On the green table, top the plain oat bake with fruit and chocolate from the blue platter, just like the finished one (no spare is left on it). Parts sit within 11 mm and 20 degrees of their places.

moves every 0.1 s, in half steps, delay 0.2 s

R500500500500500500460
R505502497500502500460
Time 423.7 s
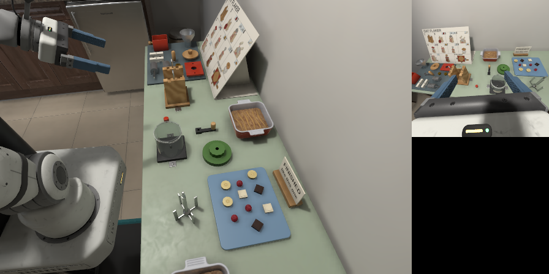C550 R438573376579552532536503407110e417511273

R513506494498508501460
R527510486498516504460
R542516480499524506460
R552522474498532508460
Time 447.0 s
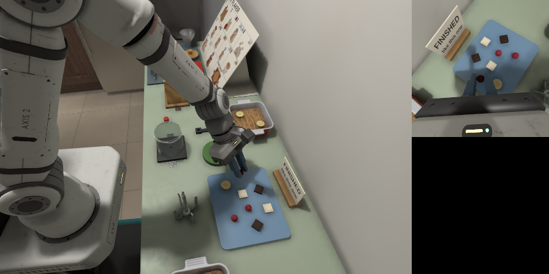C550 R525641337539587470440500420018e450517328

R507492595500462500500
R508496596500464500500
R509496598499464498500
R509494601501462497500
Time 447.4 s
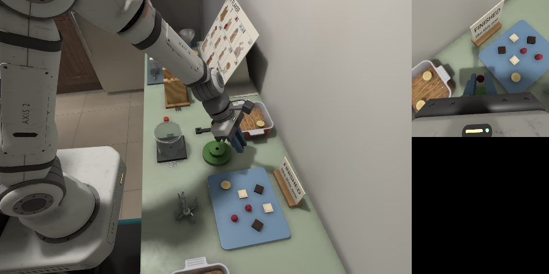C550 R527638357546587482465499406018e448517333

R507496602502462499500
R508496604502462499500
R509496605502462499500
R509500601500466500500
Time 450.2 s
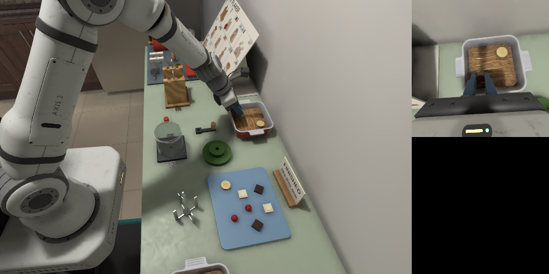C550 R530646400550586508516500401018e453528350

hold
hold
hold
R500488500
R498476497
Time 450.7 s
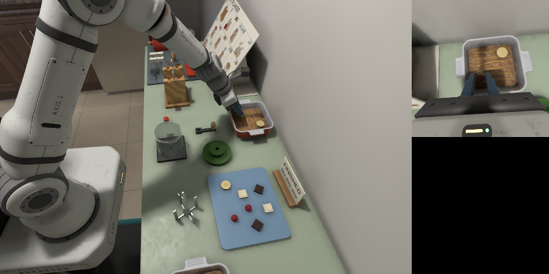C550 R530646400550586508516500401024e453528350

R494462477500508500500
R489458452500518500513
R484468428501526502500
R480486407499532503500
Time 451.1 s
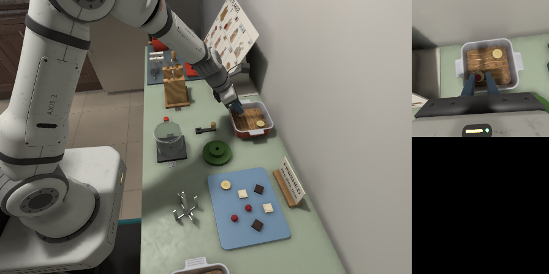C550 R530640397551586506512500401024e451525348

R478500401499536503500
R478504401500536500500
R479506405500536500500
R480506407499536503500
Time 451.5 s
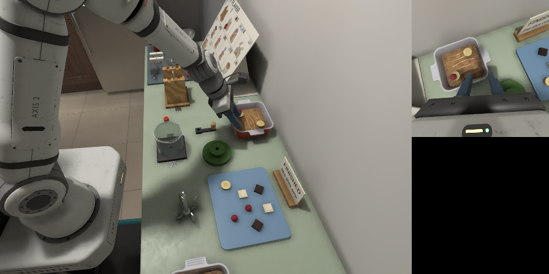C550 R525637378550587494488500401037e446519340

R481508409499536503500
R479506410499536503500
R479506413500534500500
R480508414500534500500
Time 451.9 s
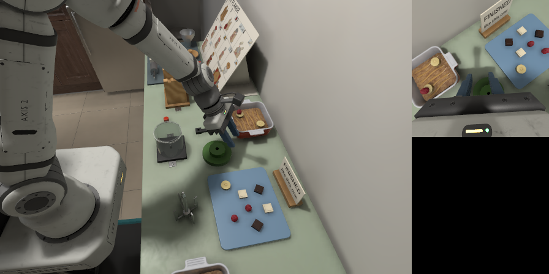C550 R521638357546587481462500408037e445516333

R482512418499536503500
R482516420499536503500
R484522428500532500500
R486526441500528500500
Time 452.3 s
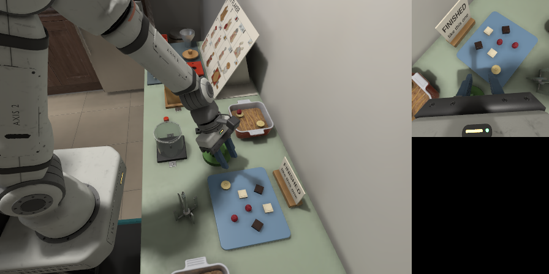C550 R516641337537588469436500423037e445514327

R492526464500518500500
R496522483498508501500
R498512494498504501500
R499504498500502500500
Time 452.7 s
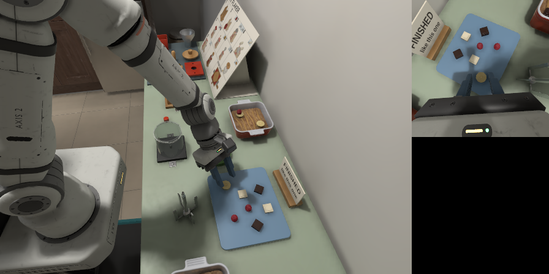C550 R514646328533588464426500433037e449516326

R500502500
hold
hold
hold
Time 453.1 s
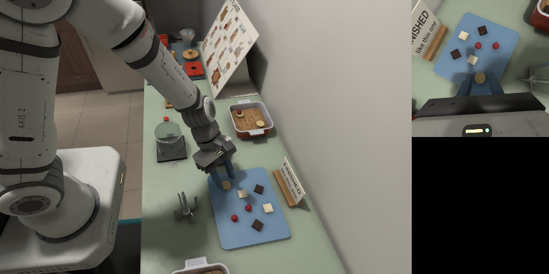C550 R514647328532588464425500433037e450516327

R500504500
R503510501
R503518501
R502522499
R500518500
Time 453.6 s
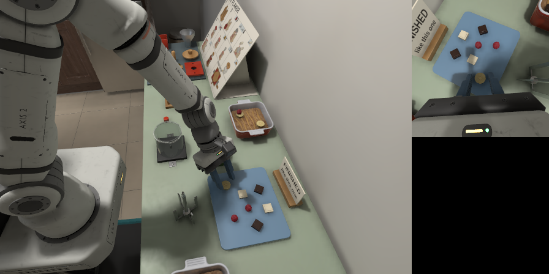C550 R514648328532588464425500433037e451517327

R500512500
R500508500
hold
hold
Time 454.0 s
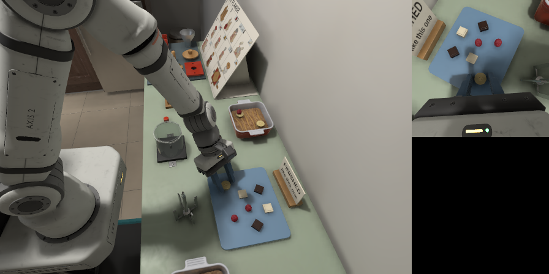C550 R514652328532588464425500433037e454519329

R500500500500500500491
hold
hold
hold
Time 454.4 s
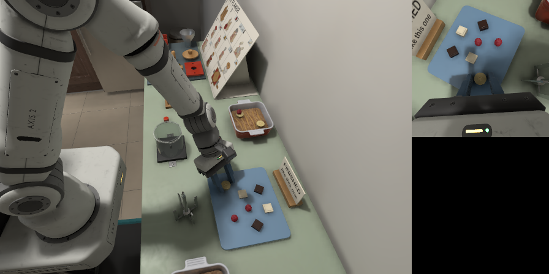C550 R514653328532588464425500433028e454519329

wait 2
R498486501
R499472503500498500500
R504452517500490500500
R513440533500480500500
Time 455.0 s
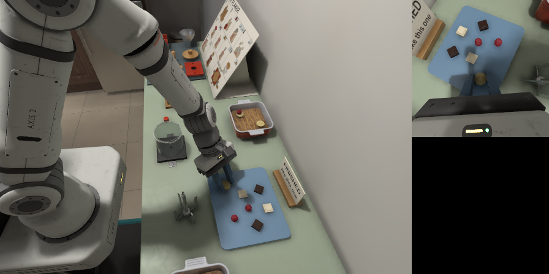C550 R514651328532588464426500433028e452518328

R521448556499470498500
R528466573499464498500
R532482585499462498500
R534490588499462498500
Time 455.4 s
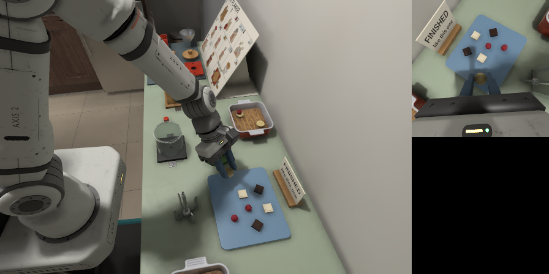C550 R518640337539587470438500421028e445514327

R534494591499462498500
R535494593501464497500
R536494594501464497500
R535494597501462497500
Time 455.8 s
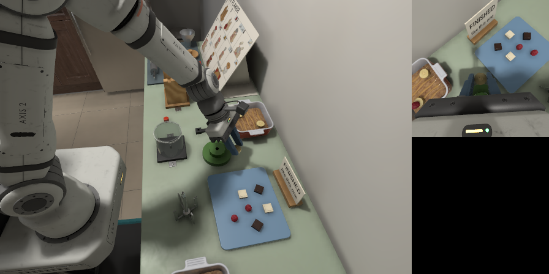C550 R524638354545587480460499408028e446516332

R536496599499462498500
R538496600501462497500
R536500594502466499500
R531504583502470499500
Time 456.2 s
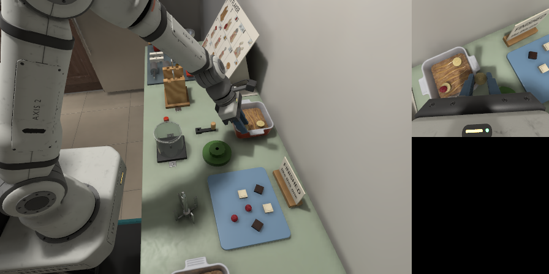C550 R532637375551586493487499401028e450520339

R521508556502480499500
R510508529502490499500
R504506512
R502502506500498500500
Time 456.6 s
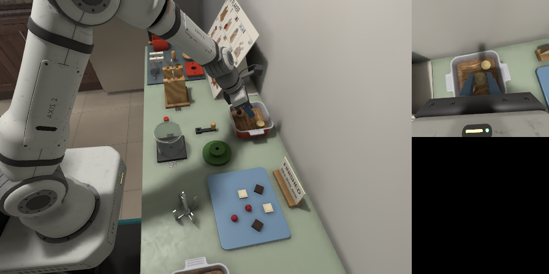C550 R539638392551586504508500400028e454525345

hold
hold
hold
hold
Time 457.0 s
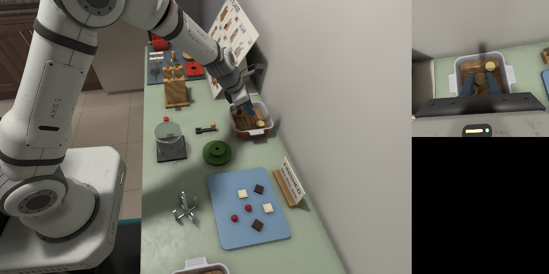C550 R539639394551586505510500401028e455526346

R502508499
R501518497
R501532497
R500538500
R500532500
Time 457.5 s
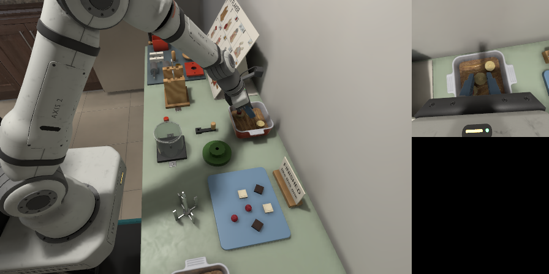C550 R539642394551586505510500401028e456527346

R500520500
R500508500
R500504500
hold
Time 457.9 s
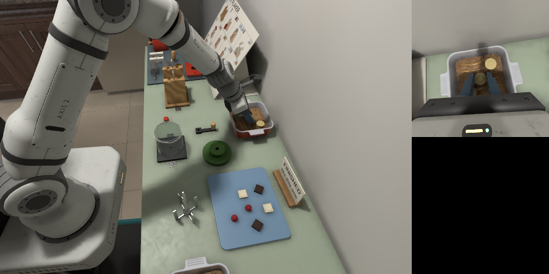C550 R539648394551586505510500401028e459530349

hold
hold
R500500500500502500506
hold
hold
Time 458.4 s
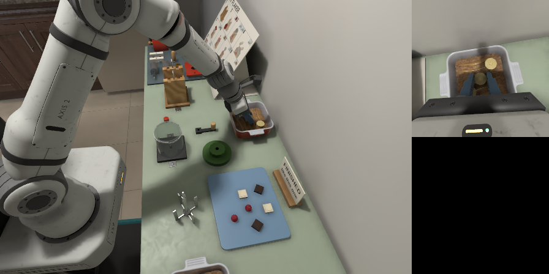C550 R539648394551586505510500401028e459530349

hold
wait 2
R500488500
R499474498
R498456489
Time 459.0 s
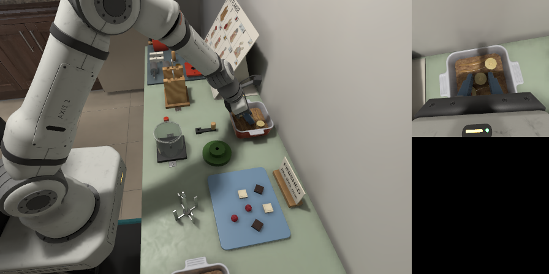C550 R539648394551586505510500400034e459530349

R495446475500500500493
R492456442500504500500
R490476412500510500500
R489494396500512500500
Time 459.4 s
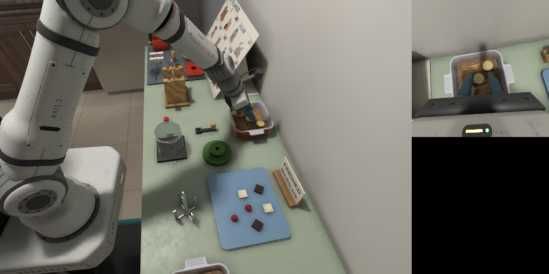C550 R539639390551586505509500400034e454524342

R488502394498512501500
R488506394499512503500
R488508394499514503500
R488510394500516500500
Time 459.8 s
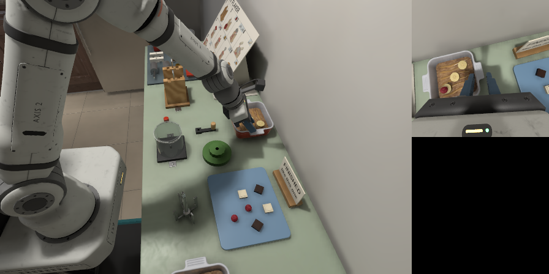C550 R537637371551586501502500400027e451519334

R486510395500516500500
R488508394498516501500
R487508393498516501500
R488508394498518501500
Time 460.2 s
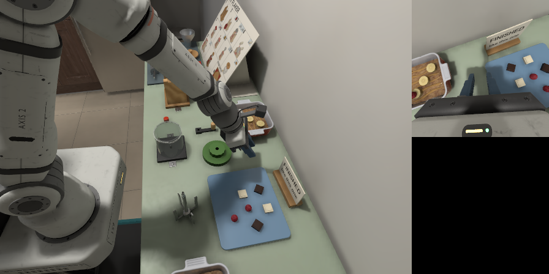C550 R534639348550586496491501400027e450516325

R486510395498518501500
R487514404500516500500
R491514416500516500500
R493514444498512501500
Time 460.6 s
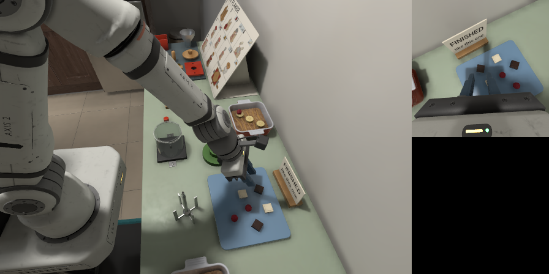C550 R531641325549587489478500402027e449514317

R497514471498506501500
R499510488
R499504496500502500500
hold
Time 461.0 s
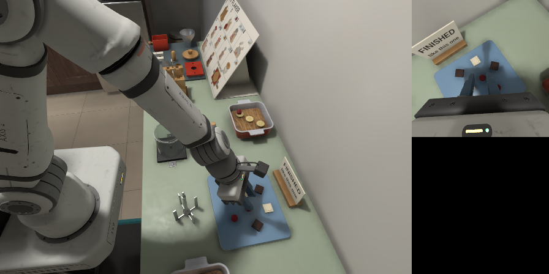C550 R530644312547587485471500404027e451515312

R499500498
hold
R500500500
hold
hold
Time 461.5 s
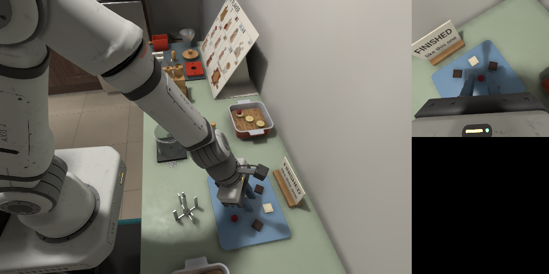C550 R529645311547587485470500405027e451515312

R500506500500502500500
R500514500500506500500
R500524500500508500500
R500530500500510500500
R500528500
